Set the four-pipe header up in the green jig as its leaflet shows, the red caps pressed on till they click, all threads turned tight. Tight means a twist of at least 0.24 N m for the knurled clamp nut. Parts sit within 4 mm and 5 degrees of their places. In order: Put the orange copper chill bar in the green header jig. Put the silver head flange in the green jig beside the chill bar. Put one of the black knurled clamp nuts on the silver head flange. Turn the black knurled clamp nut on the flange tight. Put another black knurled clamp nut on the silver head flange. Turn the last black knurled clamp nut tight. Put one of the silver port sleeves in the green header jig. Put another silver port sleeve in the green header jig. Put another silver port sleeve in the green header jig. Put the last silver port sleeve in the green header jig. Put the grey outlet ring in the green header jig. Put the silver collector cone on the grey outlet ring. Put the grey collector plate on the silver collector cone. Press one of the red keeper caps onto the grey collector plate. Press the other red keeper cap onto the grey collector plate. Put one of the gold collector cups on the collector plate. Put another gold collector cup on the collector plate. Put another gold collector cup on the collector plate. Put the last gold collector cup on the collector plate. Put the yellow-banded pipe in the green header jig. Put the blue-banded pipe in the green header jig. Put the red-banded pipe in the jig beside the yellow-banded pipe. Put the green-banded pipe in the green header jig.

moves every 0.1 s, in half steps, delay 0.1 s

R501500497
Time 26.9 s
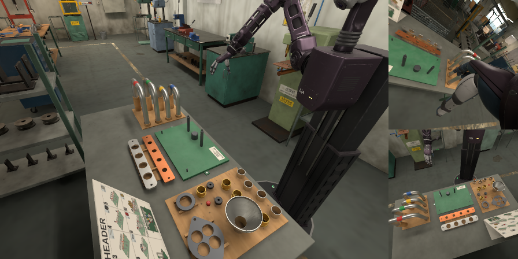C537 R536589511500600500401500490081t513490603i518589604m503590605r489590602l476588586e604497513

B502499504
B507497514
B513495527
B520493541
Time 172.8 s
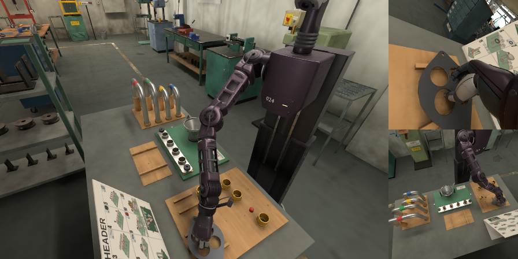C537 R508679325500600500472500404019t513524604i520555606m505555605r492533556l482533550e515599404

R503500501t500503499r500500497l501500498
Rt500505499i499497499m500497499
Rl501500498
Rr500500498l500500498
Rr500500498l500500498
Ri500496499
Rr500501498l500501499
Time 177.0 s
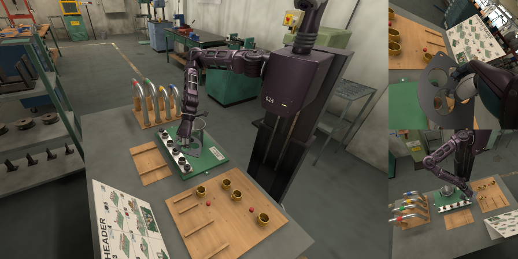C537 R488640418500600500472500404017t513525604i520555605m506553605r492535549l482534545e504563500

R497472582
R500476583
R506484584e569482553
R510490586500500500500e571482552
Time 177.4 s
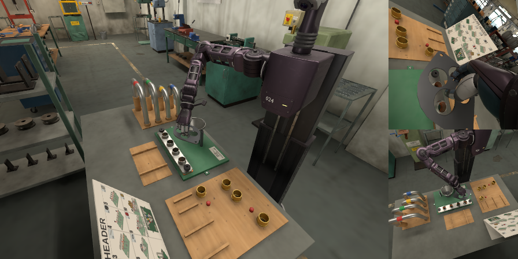C537 R488635435500600500472500404017t513525604i520555605m506553605r492535549l482534545e517558512

R516498585e570486543
R522506583e568484537
R527516580e561490530
R530522578e562498527
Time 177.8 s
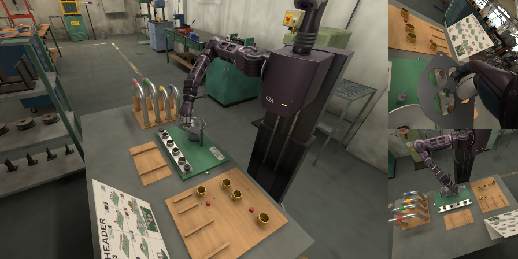C537 R491636452500600500472500404017t513525604i520555605m506553605r492535549l482534545e530555520

R531528575
R532534572
R527536568
R521534563
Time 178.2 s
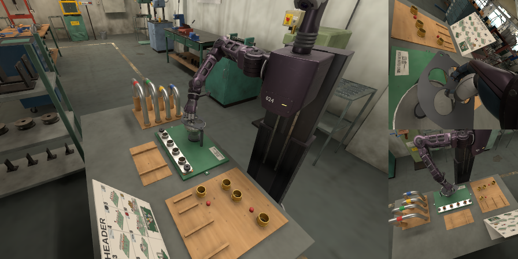C537 R496642467500600500472500404017t513525604i520555605m506553605r492535549l482534545e542558524

R511522540
Ri499496499m500499500
R502498499
hold
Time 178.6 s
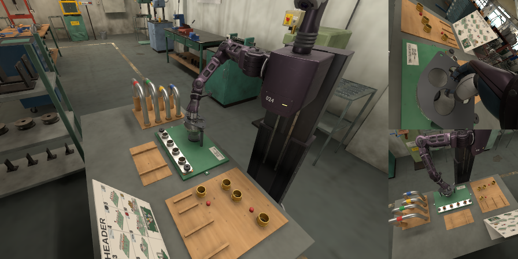C537 R498646474500600500472500404017t513525604i520555605m506553605r492535549l482534545e546560525

hold
hold
hold
R498496494
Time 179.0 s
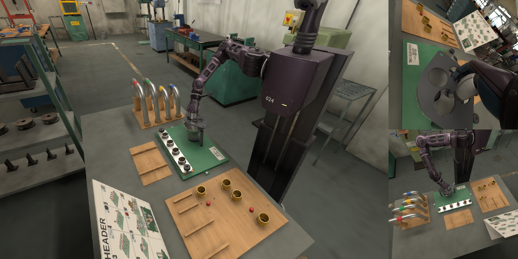C537 R498646474500600500472500404017t513525604i520554605m506554605r492535549l482534545e546560525

hold
hold
hold
R498506497505506490500
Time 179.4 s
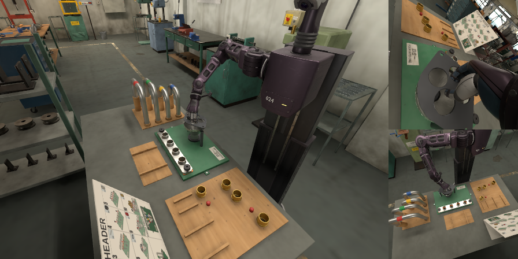C537 R498646474500600500472500404017t513525604i520554605m506554605r492535549l482534545e545560524

R495516496510510479500
R493518497510510482500
R495514496
R501508497
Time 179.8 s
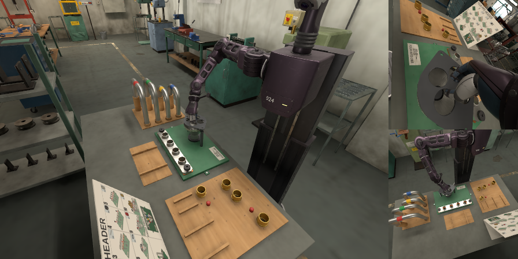C537 R498649474510599505468508406017t513525604i520554605m506554605r492535549l482534545e538558522

R503506498
R502508499
R501508497
R499508498
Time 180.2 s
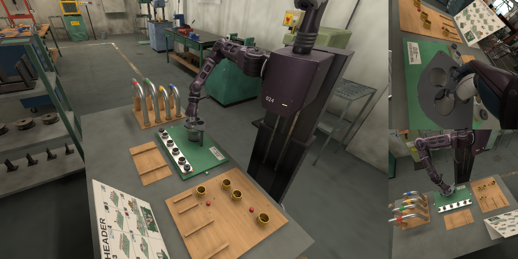C537 R498651474510599505467508406017t513525604i520554605m506554605r492535549l482534545e537559522

R501508497
hold
hold
hold
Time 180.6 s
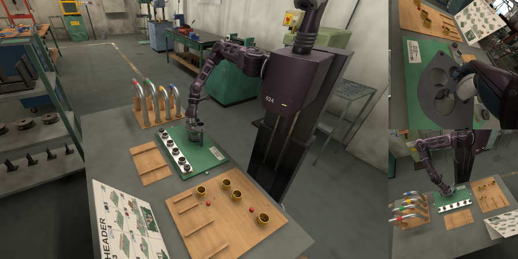C537 R498653474510599505467508406016t513525604i520554605m506553605r492535549l482534545e536560522

R501502497t500503499i500499500
R501504497t501500500i500499500m500500501
Rt500498500i500502500m500503500
Rt500495500i500505500m500505500
Rt500491500i500509500m500509500r500500501l500500501
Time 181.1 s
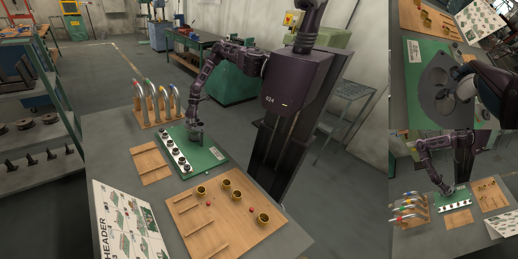C537 R498653474510599505467508406018t513524604i520555605m506554605r492535549l482534545e536560522

R501494497m500508500r500500503
R498470497
R496444490500498500500t500499500i501500500m500501500r500500503l500500501
R499432468500486500500t500501500i500499500m500499500l500500501
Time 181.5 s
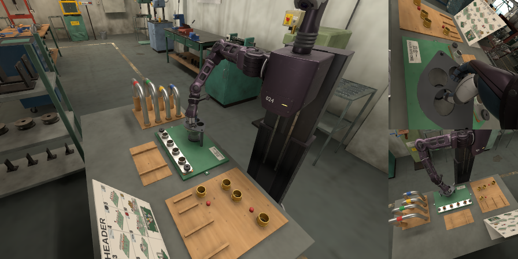C537 R497650474510599505468508406034t513516604i520563605m506563605r492535552l482534546e537558522

R503438441497472499500i500499500l500500501
R509456416497464499500r500500502l500500501
R511472401497460499500l500500501
R514490394498460501500l500500501
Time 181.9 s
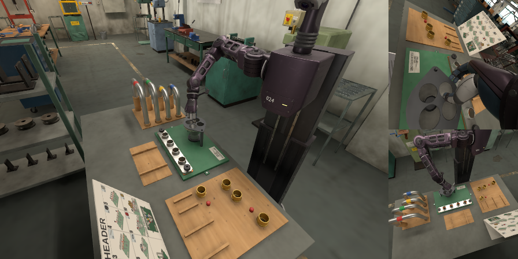C537 R498639462509599505485507401032t513517604i520562605m506562605r492535554l482534547e531556520

R514498392496458500500r500499501l501499503
R517506392496460500500
R519510391496460500500
R519514391497460502500
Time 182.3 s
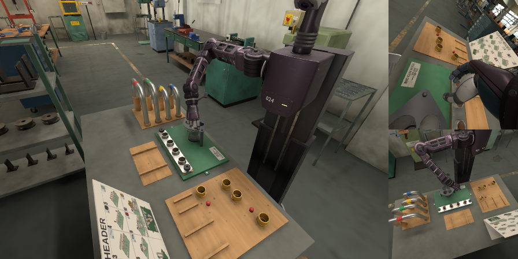C537 R501639442507600505513504401032t513517604i520562605m506562605r492534555l482533550e514559510

R517516392497458502500
R515518393498458501500
R516520395497458499500e422524395
R516524395496460500500
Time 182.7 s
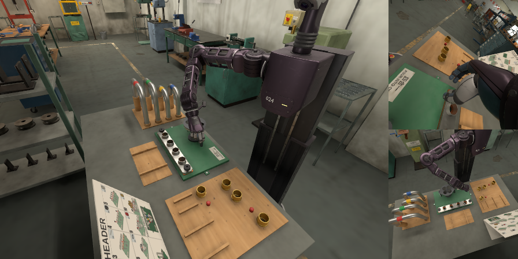C537 R504643421505600506540503408032t513517604i520562605m506562605r492534555l482533550e498565492

R515526396496460500500
R516530398497460502500
R517532399497460502500
R518534401497460502500
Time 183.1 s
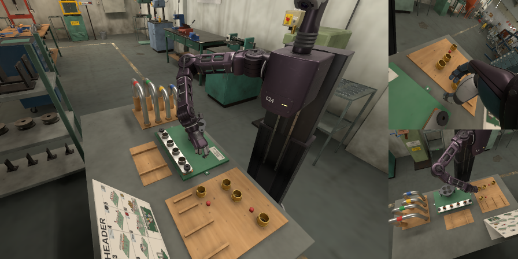C537 R507648401503600504563502423032t513517604i520562605m506562605r492534555l482533550e488571469

R516538402496460500500e488540380
R515540403496460500500
R515542403495460503500
R516546405495460503500
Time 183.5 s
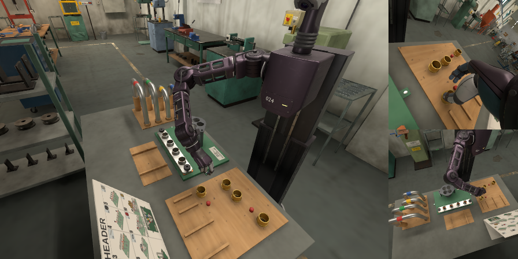C537 R509656382502600503582500443032t513517604i520562605m506562605r492534555l482533550e488580445

R514550410497460502500
R514554420497462502500
R512550436497468502500
R509534461497480502500
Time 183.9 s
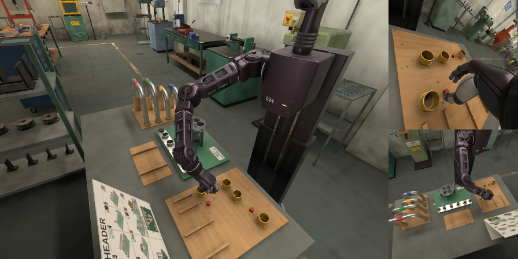C537 R512666365501600501594499466032t513517604i520562605m506562605r492534555l482533550e496590424

hold
hold
hold
hold
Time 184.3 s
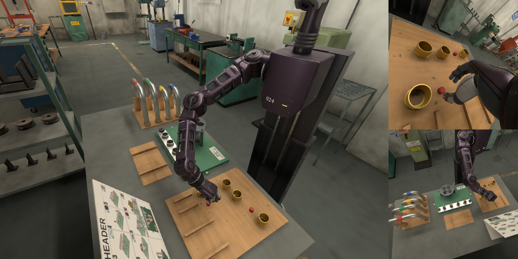C537 R512669362501600500596499472032t513517604i520562605m506562605r492534555l482533550e498592421

R502500499
R502504499
R502524499
R502546499501500502500t500504500i500495500m500495500
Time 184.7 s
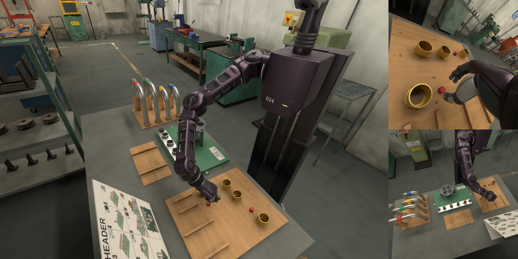C537 R512670362500600500596500472032t513517604i520562605m506562605r492534555l482533550e499593421

R502550499
R502538499t500504500i500495500m500495500
R502522499t500504500i500495500m500495500
R503510501i500495500m500495500
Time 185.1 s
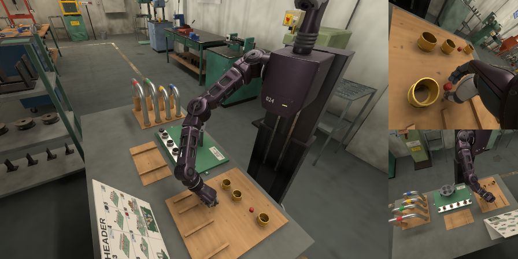C537 R512678361500600500596500472023t513521604i520556605m506557605r492534555l482533550e504598417

R503504501t500504500i500495500m500495500e500496496
Rt500504500i500494500m500495500
Rt500504500i500495500m500495500
R502498499t500499500i500494500m500494500
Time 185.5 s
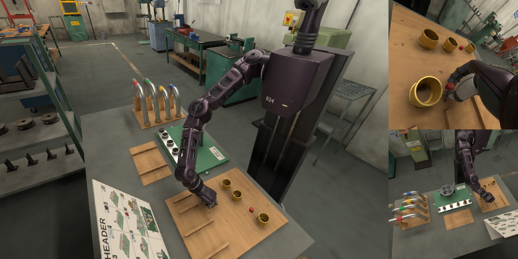C537 R512679362500600500596500472014t513525605i520550606m506551606r492534555l482533550e504597417

Rt500505499i499498499m499498499
Rt501512497i499496498m499497498r500500498l500500498
Rt502518494i499496497m499496496
Ri499494498m500494497r500500497
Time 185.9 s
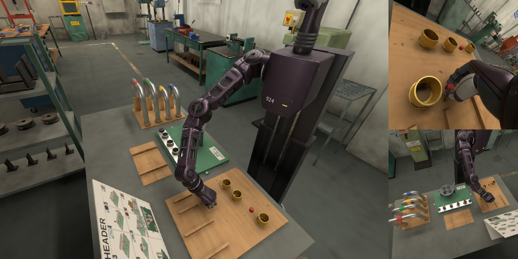C537 R512679362500600500596500472011t513525604i520549605m505550606r492534554l482533549e504597417

Rt501515495i499492497m500492496l501500498
R503496501t500513496m500491496r500500498
R503482501i498491497r500500498l501500498
R501462502500502500500r499500498l500500498
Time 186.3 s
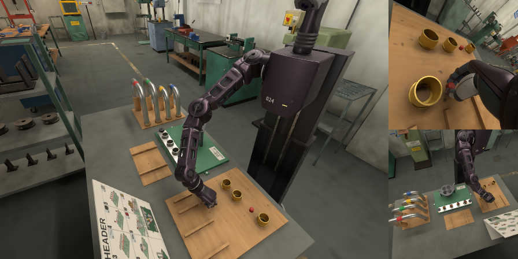C537 R512679362500600500596500472010t513527604i521549605m505550605r492534552l483533547e503597418

R499438513500508500500
R497420528500516500500i499493498m499492497r500500498l500500498
R494412551500522500500t502515496r500501498e439434586
R490414570500524500500e444430599
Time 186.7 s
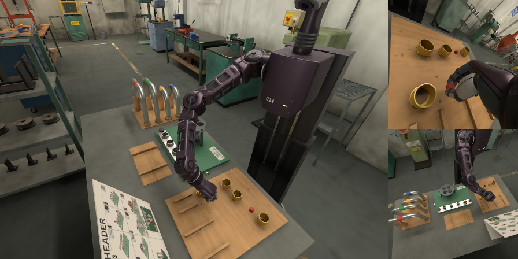C537 R511666365499600500594501465010t512526604i520548605m505550605r492534550l482533545e493587429

R486424587501524497500e457436612
R487438598501524497500e472446620
R485454607502524499500t502515495r500501499l500501499
R482464611502524499500
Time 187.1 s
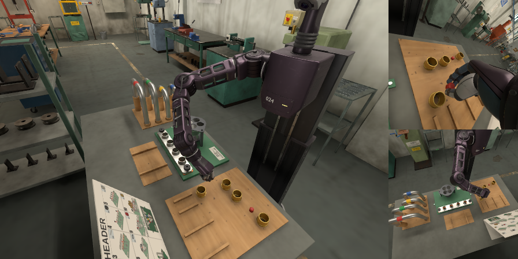C537 R508653382500600500587500451010t513527605i520548606m505550606r492535548l482533544e487576452

R482474613502524499500
R482480613502524499500
R483484615502524499500
R483484615500524500500
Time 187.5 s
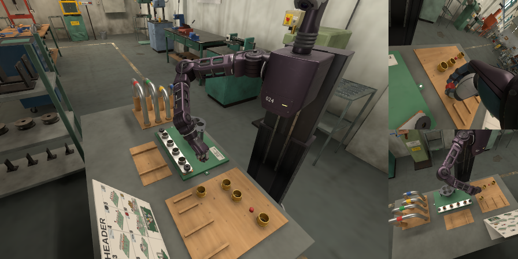C537 R504648404500600500578500437010t513527605i520548606m505550606r492535548l482534543e491570476

R482486613500524500500
R480486614500526500500
R480488614502524499500
R480488614502524499500t501512496r500501499l500501500
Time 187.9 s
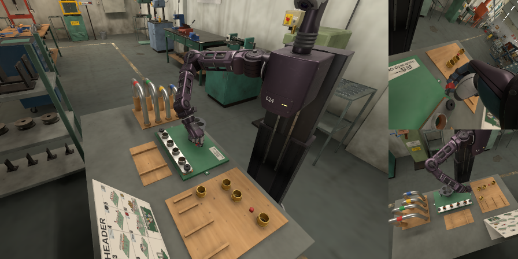C537 R500645427500600500566500425010t513527605i520548606m505550606r492535548l482534543e502564497

R480490614502524499500t501514495
R480492614500526500500t501512496m500493497
R480494614500524500500t501510497i498495498m500494498
R481496612502524499500
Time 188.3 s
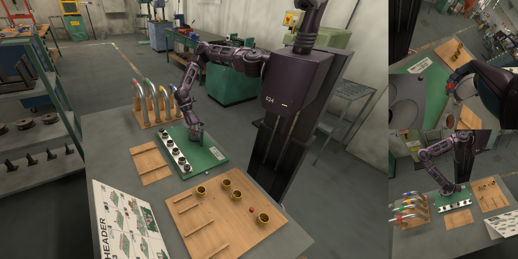C537 R496643449500600500552500415010t513526604i520548606m505550605r492536547l482535543e514558510

R480496614502524499500
R479498613502524499500t501511497m500494497e557494537
R480500614501524502500e554502532
R480502610501524502500e544506524
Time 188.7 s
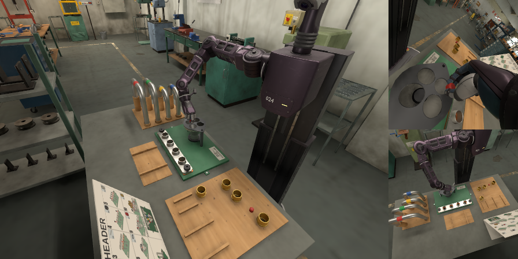C537 R492643472500600500538500407010t513526604i519548605m505550606r492536547l482535543e525556517

R481506602502522499500t500512496m500493497e525502513
R482510584502520499500
R490508551
hold
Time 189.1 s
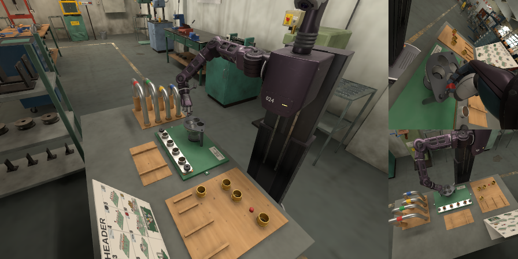C537 R488644491500600500524500403010t513527604i519548605m506550606r492536547l482535543e529556519

hold
hold
R501498497
R501500497
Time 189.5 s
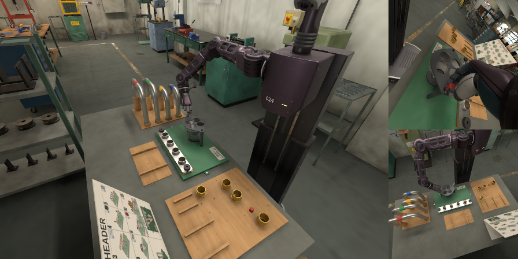C537 R488644492500600500524500403010t513527604i519548605m506550606r492536547l482535543e529556519

R502504496
R502508496
R502512496
R501514497
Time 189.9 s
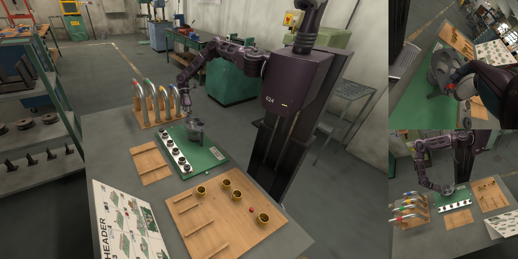C537 R489646492500600500524500403010t513527604i519548605m506550606r492536547l482535543e528557519

R502518499
R499518498
R499516498
R502512499500500500500
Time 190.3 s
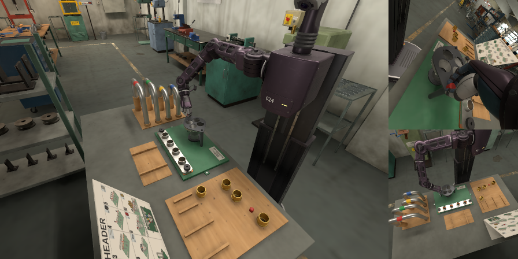C537 R489649492500600500524500403010t513527604i519547605m506550605r492536547l482535543e526558518

R502510499t499513496m499492497
R500504500t499515495i500495498
R500494500
R499490498m500492497
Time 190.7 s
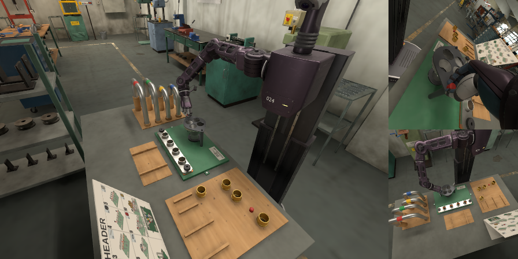C537 R489648492500600500524500403009t513527604i520547605m505550605r492536547l482535543e527558518

R501492497
R501494497m500490495
hold
hold
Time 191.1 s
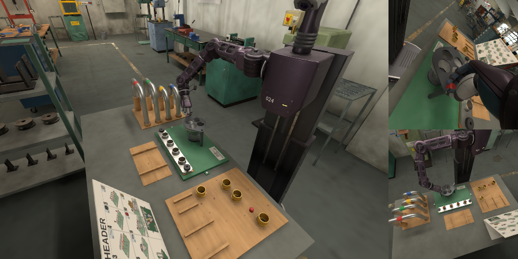C537 R489648492500600500524500403009t513527604i520547605m506550606r492536547l482535543e527558518

R501490497
R501482497
R502478499
R502480499
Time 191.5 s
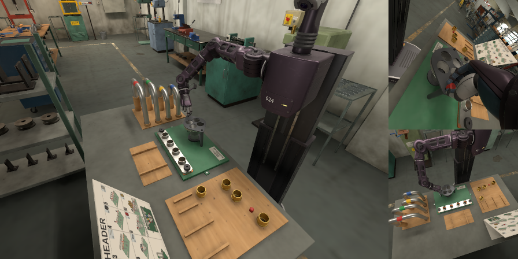C537 R488645492500600500524500403009t513527604i520547605m506550606r492536547l482535543e529557519

R501486497
hold
R501498497
hold
hold
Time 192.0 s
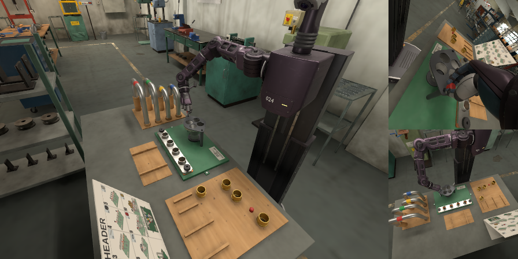C537 R489643492501600500524500403009t513527604i520547605m506550606r492536547l482535543e529556519

R501508497498500501500
R501516497496500500500
R501518497t501514496i499496499
R501518497498500501500
R501518497
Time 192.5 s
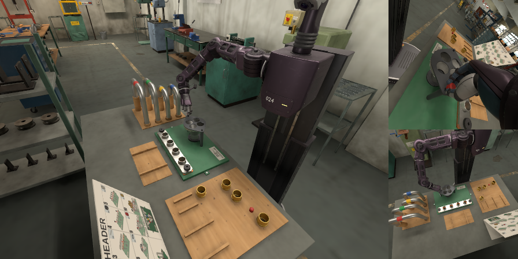C537 R489646492500600498524498403009t513527604i520547605m506550606r492536547l482535543e528558518

R501518497
R501516497
R501514497
R499514498
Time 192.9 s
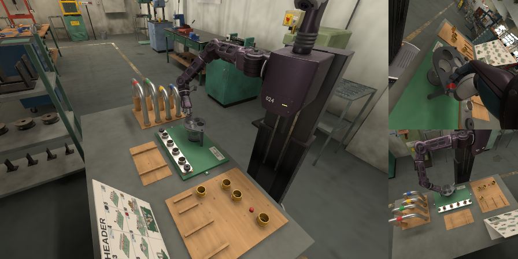C537 R489649492500600498524498403009t513526604i520546605m506549605r492536547l482535543e526559518

R499510498
R499502498t501515495i498495498m499493497
R499494498
R499492498
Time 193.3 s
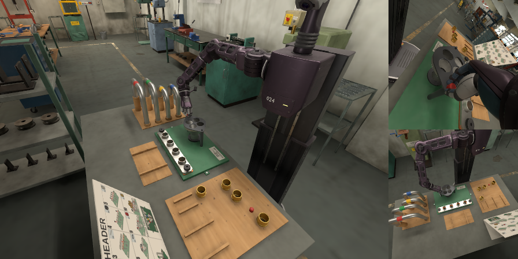C537 R489649492500600498524498403009t514526604i520546605m505549605r492536547l482535543e527559518

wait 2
R501498497t500510497i499495498m500493497
Rt500504499i500498499m500498499
Rt500499500i500501500m500501500
Rt500497500i500503500m500503500
R501500497t500495500i500505500m500505500
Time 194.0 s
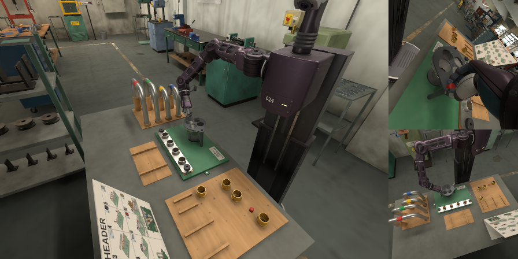C537 R489648492500600498524498403012t514525605i520548605m505551606r492536547l482535543e527559518

R501494497t500489500i501514500m500511500r500498502l500500502
R501466497t499493500i500512500m500509500r500499502l500499503
R503438493t499496500i500508500r500498506l500498505
R516428473500494500500r500500504
